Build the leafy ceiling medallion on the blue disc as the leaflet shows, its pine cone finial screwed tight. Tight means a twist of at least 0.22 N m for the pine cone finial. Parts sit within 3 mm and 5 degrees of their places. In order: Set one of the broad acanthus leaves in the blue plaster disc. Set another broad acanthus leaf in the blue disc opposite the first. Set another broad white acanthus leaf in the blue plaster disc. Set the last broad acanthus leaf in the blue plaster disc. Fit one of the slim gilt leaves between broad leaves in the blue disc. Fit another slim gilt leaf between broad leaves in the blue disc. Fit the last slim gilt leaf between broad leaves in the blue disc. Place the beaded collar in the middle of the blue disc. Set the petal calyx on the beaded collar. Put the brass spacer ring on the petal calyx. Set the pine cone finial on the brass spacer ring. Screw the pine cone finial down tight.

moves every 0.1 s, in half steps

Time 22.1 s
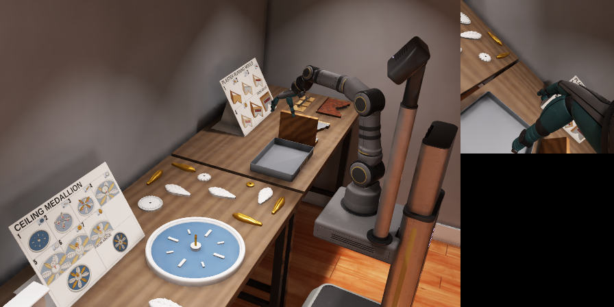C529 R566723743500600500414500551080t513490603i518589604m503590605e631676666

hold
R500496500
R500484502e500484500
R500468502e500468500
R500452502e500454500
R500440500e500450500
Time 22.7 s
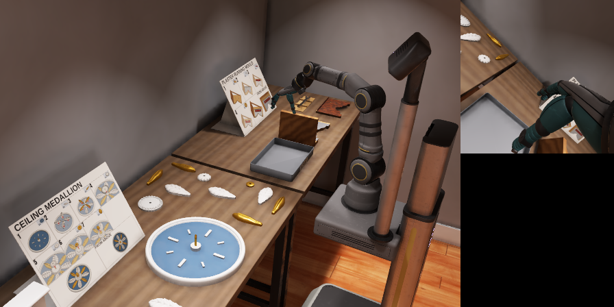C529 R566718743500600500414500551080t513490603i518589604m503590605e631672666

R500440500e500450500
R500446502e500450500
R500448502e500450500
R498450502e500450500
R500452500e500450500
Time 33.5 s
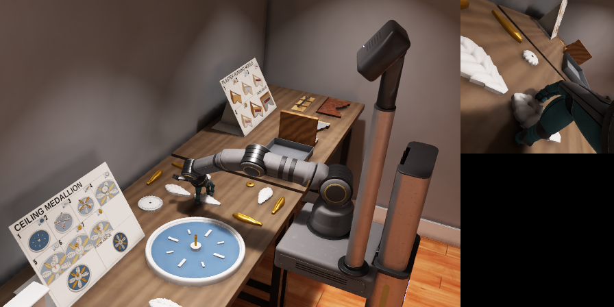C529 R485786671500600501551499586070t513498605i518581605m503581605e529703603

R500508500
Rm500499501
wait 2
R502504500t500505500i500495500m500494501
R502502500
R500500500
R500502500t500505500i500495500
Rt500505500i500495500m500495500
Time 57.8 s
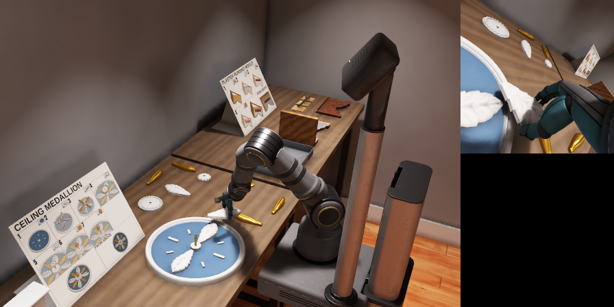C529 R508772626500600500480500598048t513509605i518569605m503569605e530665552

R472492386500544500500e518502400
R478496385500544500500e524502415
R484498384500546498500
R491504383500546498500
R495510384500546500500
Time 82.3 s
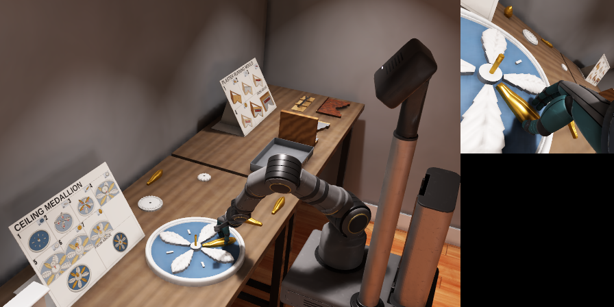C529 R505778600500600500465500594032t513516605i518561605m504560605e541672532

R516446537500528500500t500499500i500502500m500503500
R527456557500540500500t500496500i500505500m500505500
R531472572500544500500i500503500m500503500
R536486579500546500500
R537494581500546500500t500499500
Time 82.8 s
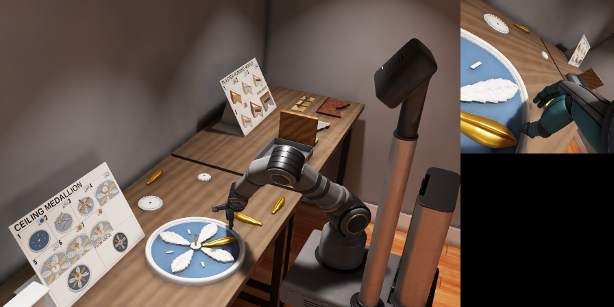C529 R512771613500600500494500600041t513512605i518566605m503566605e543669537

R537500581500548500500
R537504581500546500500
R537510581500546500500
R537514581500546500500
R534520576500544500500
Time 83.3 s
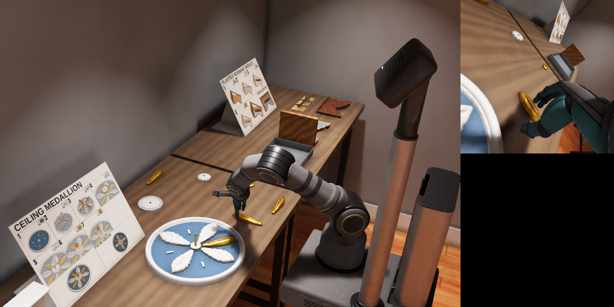C529 R520772631500600500530501596042t513512605i518566605m503566605e538675548

R531524570500542500500
R524526553500534500500
R517524533500524500500
R508516515
R503506507502504500500
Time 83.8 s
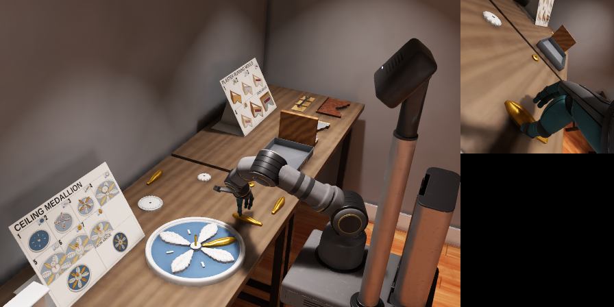C529 R524777640500600499548501588042t513512605i518566605m503566605e534683556

hold
hold
hold
R498514500
R498530500t500503500i500497500m500497500
R498540500t500506500i500495500m500495500
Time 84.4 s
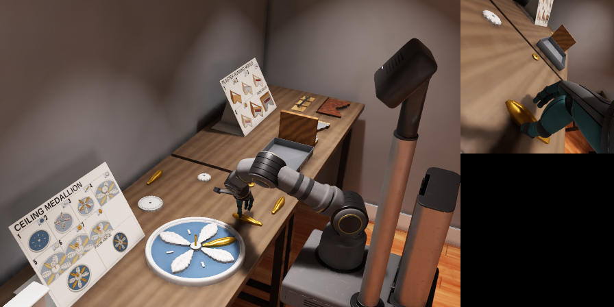C529 R524779640500600500548500588041t513512605i518566605m503566605e533685556

R500538500i500495500m500495500
R500530500t500505500i500495500m500495500
R500520500t500504500i500495500m500495500
Rt500504500i500495500m500495500
Rt500504500i500495500m500495500
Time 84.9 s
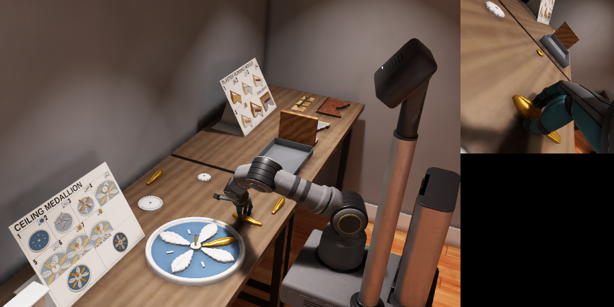C529 R524785640500600500548500588027t513519605i518558605m504559605e532689557

Rt500501500i500499500m500499500
Rt500505499i500498499m500499499
Rt500510498i500495499m500498499
Rt501513497i500493498m500496499
Rm500496499
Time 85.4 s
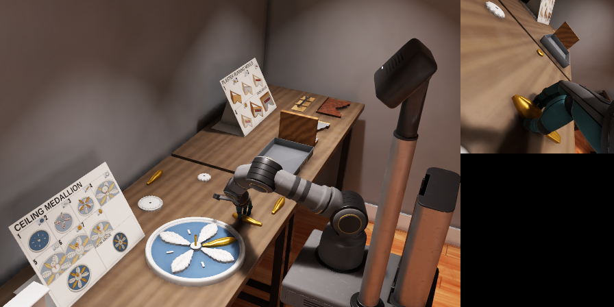C529 R524785639500600500548500588024t513520604i518557605m503558605e532689557

Rt501512497i500492498m500494498
Rt501512497
hold
R500490500500496498500m500495499
R500480498500490498500
R495466491500478500500
R491460480500466500500
R487460469500458500500
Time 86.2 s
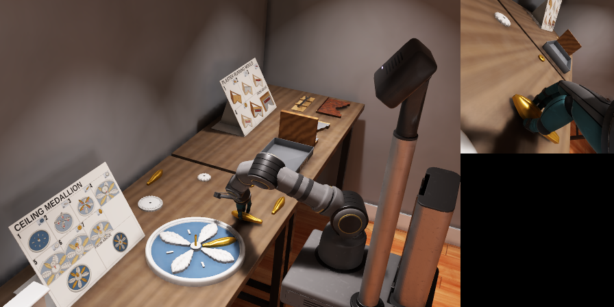C529 R523781638500600500538500592024t513520604i518557605m503558606e533684555

R482466461500456500500
R481472456498456500500
R479476454498456500500
R477480454498456500500
R477482452500456500500
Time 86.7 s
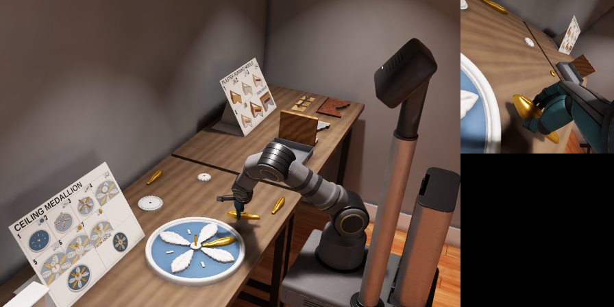C529 R519775629500600500505500600024t513520604i518557605m503558606e539673549

R475486451500456500500
R477488452500456500500
R477490452498456500500
R477490452498454500500
R476490449500454500500
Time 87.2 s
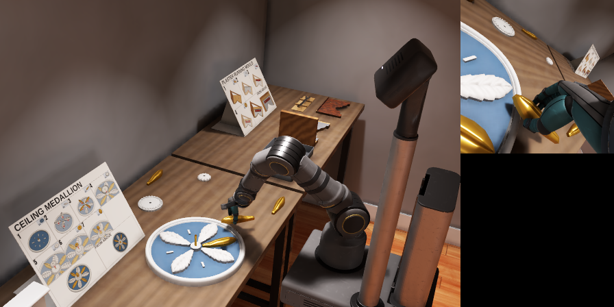C529 R513772618501600500472500596024t513520604i518557605m503558606e544666546

R476490449500456502500
R476492449500456502500
R475494451498456500500
R476496449498456500500
R476496449500456500500e519484505
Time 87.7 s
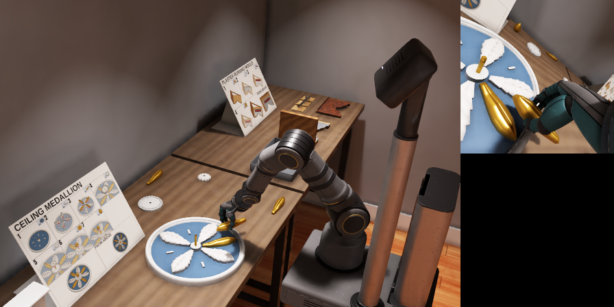C529 R508770607500600500441500581024t513520604i518557605m503558606e550661546

R476496449500456500500e515488505
R478498450500454500500e515488508
R475498451498454500500e514490514
R477500452498456500500e514492516
R476502449498456500500
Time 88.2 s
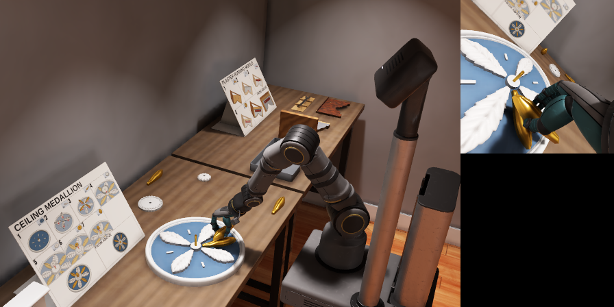C529 R503770595500600500417500556024t513520604i518557605m503558606e553659548

R476502449500456500500
R476502449500456500500
R477504452498456500500
R477504452498456502500
R477506452498454502500
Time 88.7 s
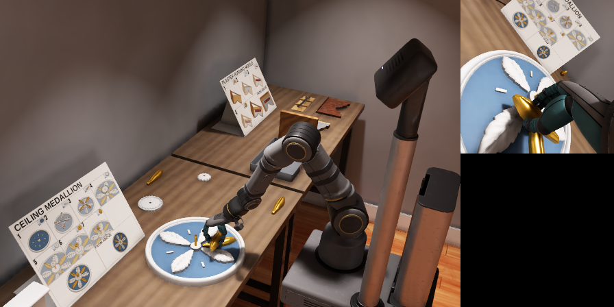C529 R497771584501600500403500526024t513520604i518557605m503558606e554658551

R476508449500454500500
R476510449500456500500
R477514452500456500500
R477516454498456500500
R480522458498456500500e472522499
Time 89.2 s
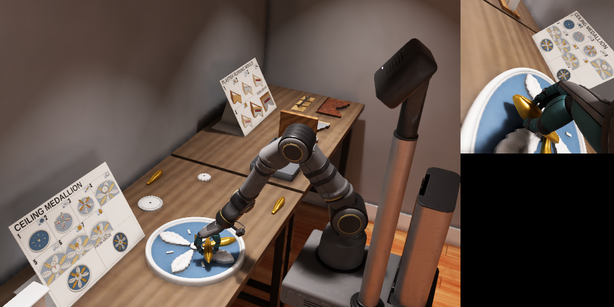C529 R492773573500600500400500492024t513520604i518557605m503558606e551661553

R482526463498460500500
R488526474500468500500i499492498
R492520485500478500500
R499512496500488500500
Rm501494497
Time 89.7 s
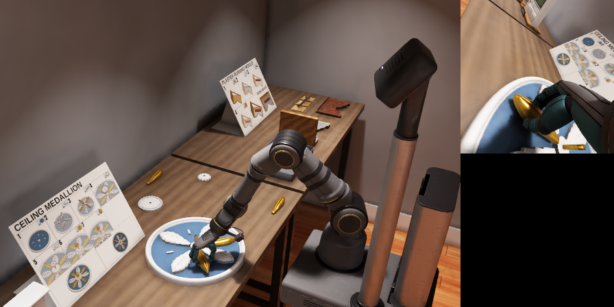C529 R489778568501600500405501469024t513520604i518557605m503557606e546665553

R500500502500498502500
hold
hold
hold
R502504500
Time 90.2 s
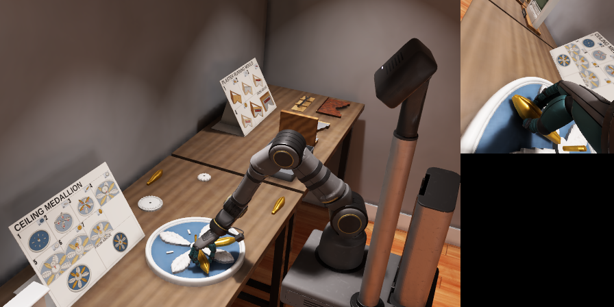C529 R489779568500600500405500469024t513520604i518556605m504557605e546666553

R500508500
R500512500500502498500
R500514500i499493498m500495499
R500514500
R500512502
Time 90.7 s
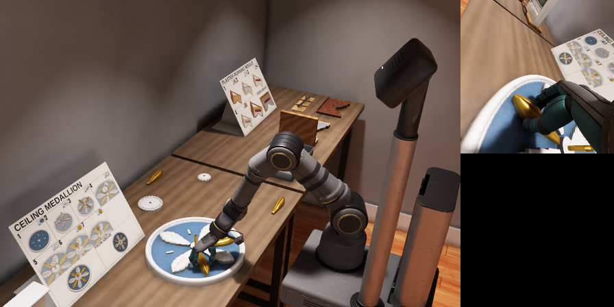C529 R489781567501600500405501469024t513520604i517557605m504557605e544667553

R500508502
hold
hold
Rt501510498i500495499m500496499
R502500502t500503500i500498500m500499500
Rt500499500i500501500m500501500
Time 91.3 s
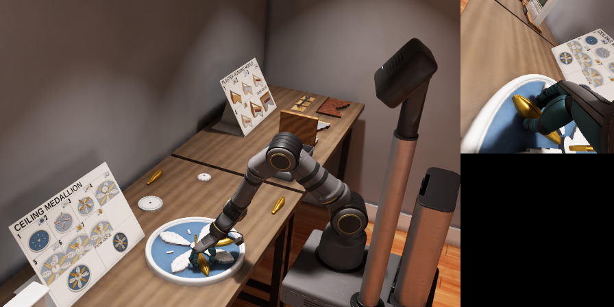C529 R489782568501600500405501469026t513519605i517557605m504557605e544668553

R502496500t500499500i500501500m500501500
R500482500t500498500i500502500m500502500
R503464505t500498500i500502500m500503500
R516442525500506500500t500494500i500506500m500507500
R534432550500514500500t500499500i500503500m500503500
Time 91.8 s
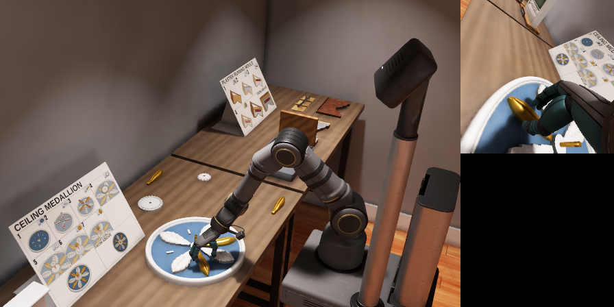C529 R491775570501600500404501471035t513515605i517561605m504563605e547664553

R553440575500520500500t500496500i500506500m500505500
R566458592498522500500
R573476601498522500500
R576486606500522500500i501502500
R576492606500522500500
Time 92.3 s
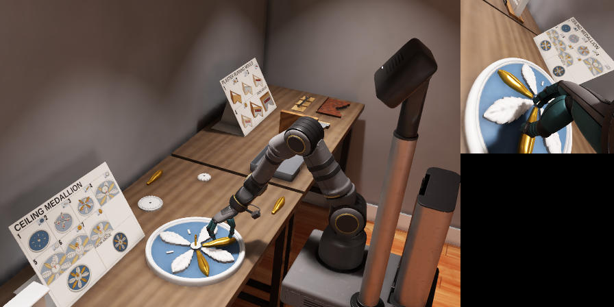C529 R505768590500600500401500487041t513512605i518566605m504566605e557658558

R576496604500522500500
R576498606500524500500
R576500606500524498500e500512535
R576502606500524498500
R576504606500522498500
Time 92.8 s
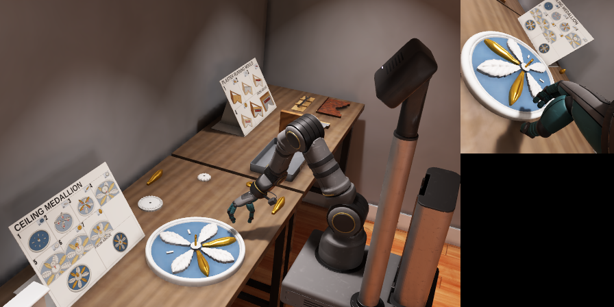C529 R522767613500600500400500505042t513512605i518567605m504566605e558659566

R574506605500522500500
R576508606500522500500
R576510606502524500500
R576512606502524500500
R574512603502524500500
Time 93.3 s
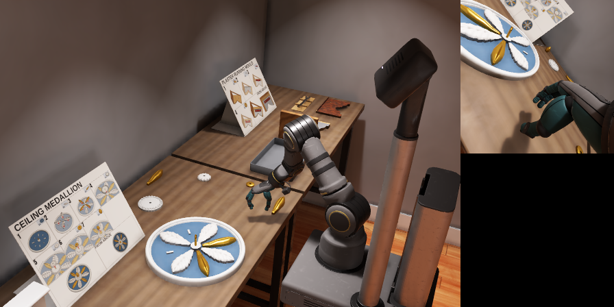C529 R539770636500600500402500522042t513512605i518567605m504566605e559665578

R574514603500522500500
R574516603500522498500
R574518603500522498500
R573520599502522500500
R568522592502522500500
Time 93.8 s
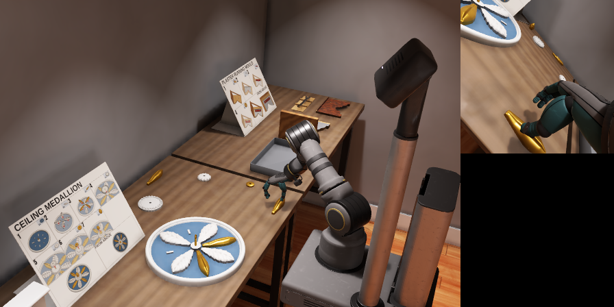C529 R556773658500600499408501538042t513512605i518567605m504566605e562676592

R551524571502518500500
R535522548500512500500
R516514525
hold
hold
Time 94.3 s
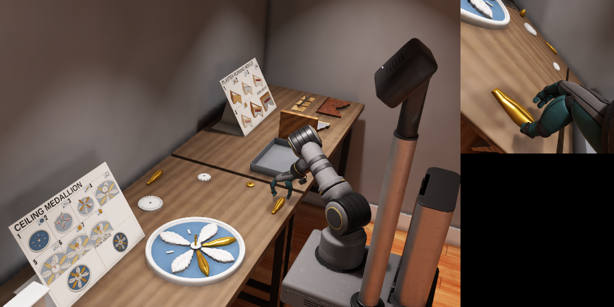C529 R562777666500600499410500544042t513512605i518567605m504566605e566683598

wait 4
R498500500
hold
hold
R498518500502500500500
R496534499t500503500i500497500m500497500
R496544497t500506500i500495500m500495500
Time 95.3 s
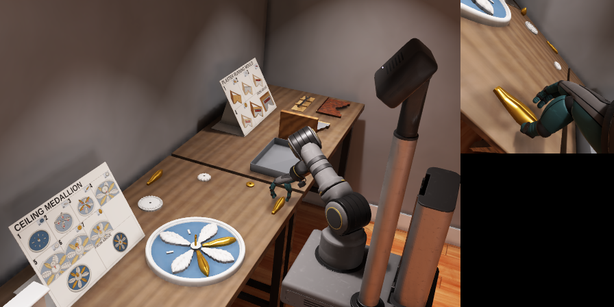C529 R561780666500600500410500544039t513513605i518565605m504565605e566685599

R498538500m500495500
R500530500t500505500i500495500m500495500
R500518500t500505500i500495500m500494500
R500510500t500505500i500495500m500495500
Rt500505500i500495500m500494500
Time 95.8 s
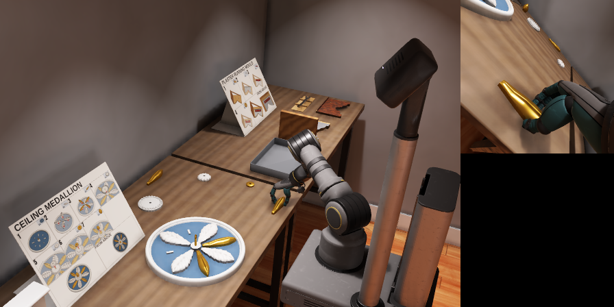C529 R561785666500600500410500544027t513519605i518559605m504558606e566688601

Rt500502500i500499500m500499500
Rt500507498i500497499m500498499
Rt500512497i499495498m500497498
Rt501514496i499493498m500496498
Rt501513497
hold
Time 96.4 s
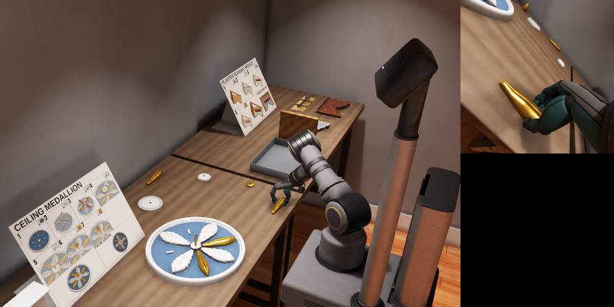C529 R561785666500600500410500544025t513520604i517558605m503557605e566688601

Rm500496499
R496500499
R489492494500498500500
R476480486500494500500
R448470471500486500500
R422464455500480500500
R402466444500476500500e459464455
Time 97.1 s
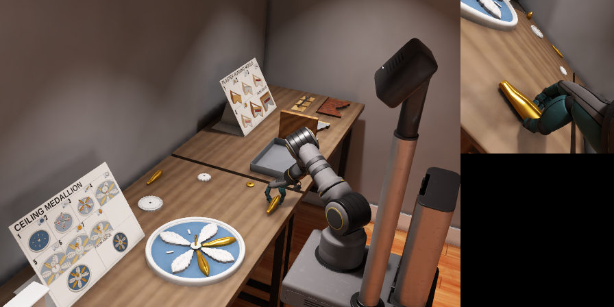C529 R554781662500600500408500538025t513520604i517558605m503557605e563684597

R395468438500474500500e457466451
R393472436500474500500e459472451
R391474436500474500500
R391476436500474500500
R391476438500472502500
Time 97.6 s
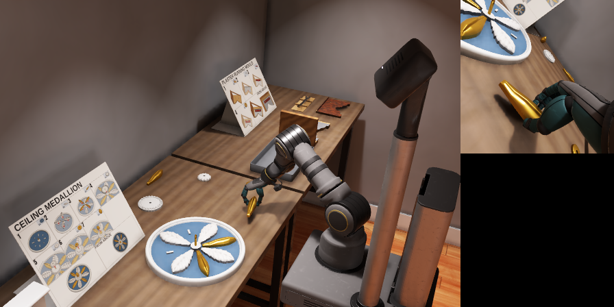C529 R530775648501600501402500520025t513520604i517558605m503557605e554677586

R391480438498472502500
R391482436498472500500t500512497i500493498
R391484436500474500500
R391486436500474500500
R391488436500474502500
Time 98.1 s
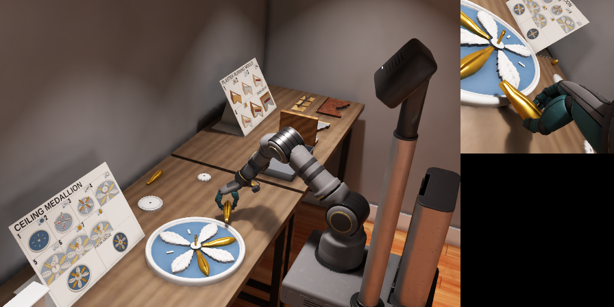C529 R506771634500600501400500499025t513520604i518558605m503557605e548676578

R391494436500472500500
R391500436500472500500
R391506438500474500500
R398520441500474502500
R409532447500476502500
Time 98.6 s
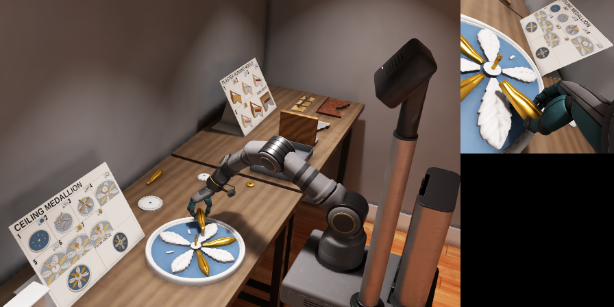C529 R482772621500600501402500479025t513520604i518558605m503557605e541682573

R435540463500480502500
R463538478500488500500
R485526492500494500500
hold
hold
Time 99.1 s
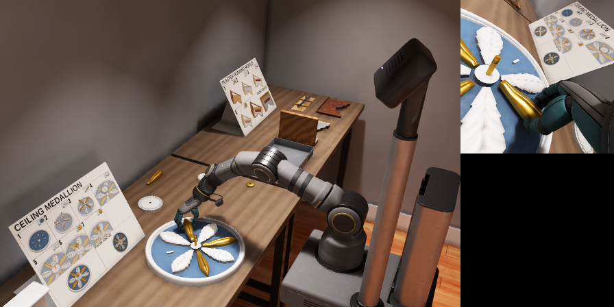C529 R473779615500600501405500469025t513520604i518558605m503557605e537690574

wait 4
R502498502
hold
hold
R504500499498496500500
R504502499498492500500
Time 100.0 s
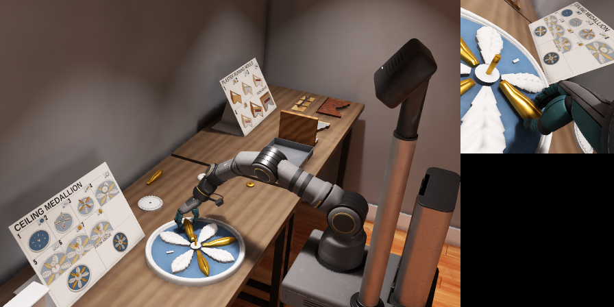C529 R473779616500600500405500469025t513520604i518558605m503557605e537690574

R504504499
R502506500
R502508500
R502510500
R502512500
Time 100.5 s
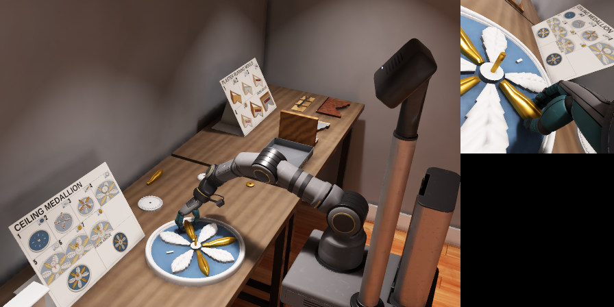C529 R474781615500600500406500466025t513520604i518558605m503557605e537691575

R500510500
hold
hold
hold
Rt500506499i500496499m500497499
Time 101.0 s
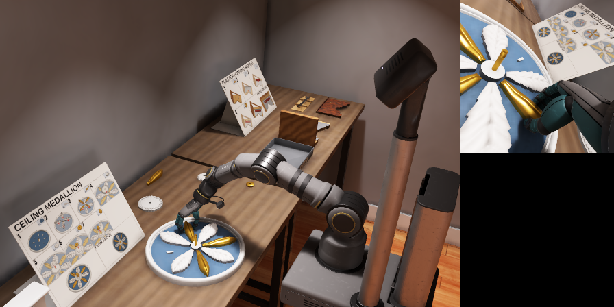C529 R474782615500600500406500466024t513520604i518558605m503557605e537692575

Rt499500500i500499500m500499500
Rt500499500i500501500m500501500
R502496500t500499500i500502500m500502500
R502484500t500498500i500503500m500503500
R502468502500502500500t500497500i500503500m500503500
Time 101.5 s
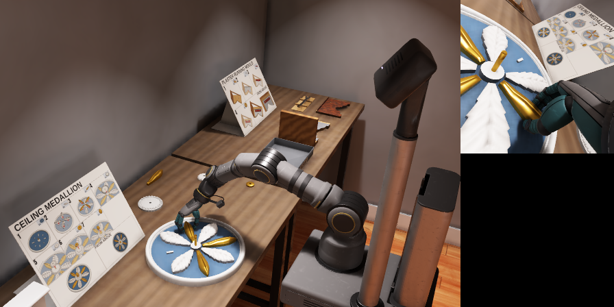C529 R474781615500600500406500466030t513518605i518561605m503560605e537692575

R504452511500512500500t500495500i500505500m500507500
R509444522500522500500t500498500i500502500m500503500
R514456537500532500500t500496500i500504500m500505500
R520474552500538500500
R524492563500542500500
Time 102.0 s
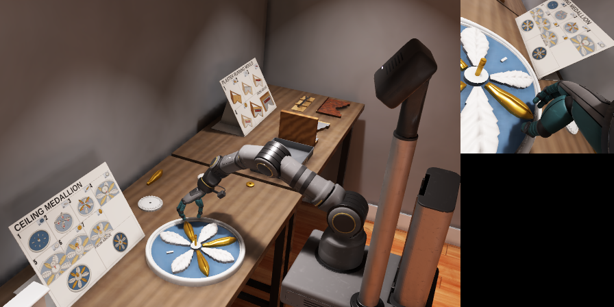C529 R477772622500600500401500486040t512513605i518566605m503566605e539685573

R526500567500542500500
R526506565500542500500
R526508565500542500500
R526510565500542500500
R526510565502540500500
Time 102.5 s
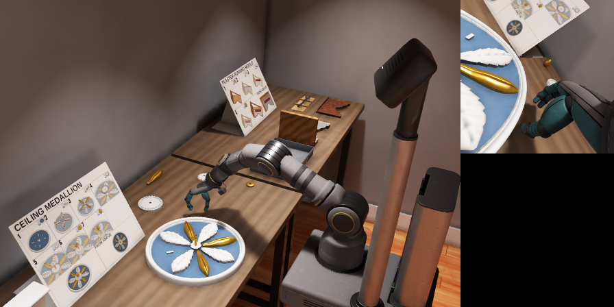C529 R482773636500600499402500518041t512512605i518566605m503567605e540686576

R524508563502538500500
R523506558502536500500
R517502545500530500500
R513502533500520500500
R507500517500512500500
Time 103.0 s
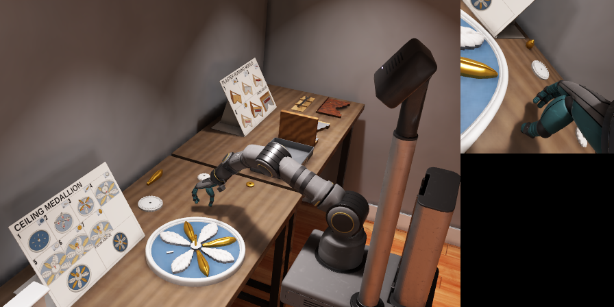C529 R486775647500600500408500539041t512512605i518566605m503567605e540688578

hold
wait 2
R500498500
hold
B502499500
B510496500
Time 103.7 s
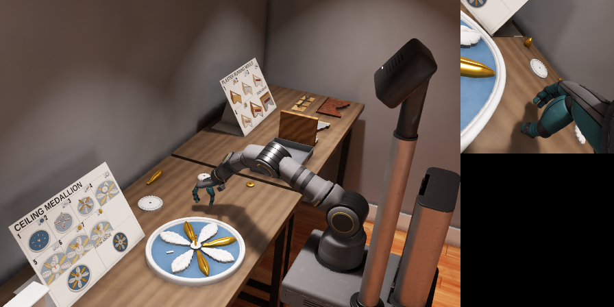C529 R486774648500600500409500541041t512512605i518566605m503567605e540688578

B520491500
B531487500
B540483500
B548479500
B554477500
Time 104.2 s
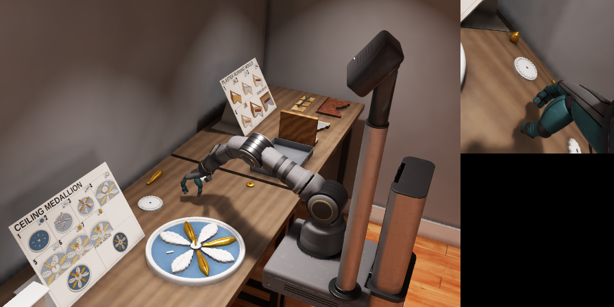C529 R473774664500600500409500541041t512512605i518566605m503567605e528688593

B559475500
B562474500
B562473500
B561474499
B558475499
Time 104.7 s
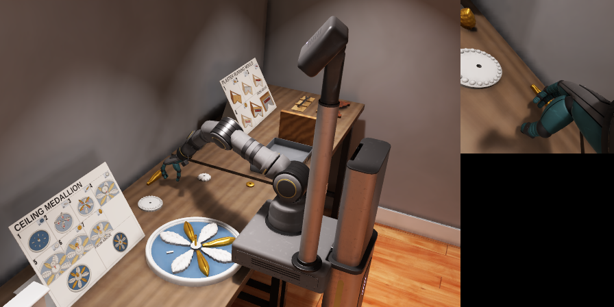C529 R450774692500600500409500541041t512512605i518566605m503567605e506688620

B553477500
B546480500
B537484500
B528488500
B518492500
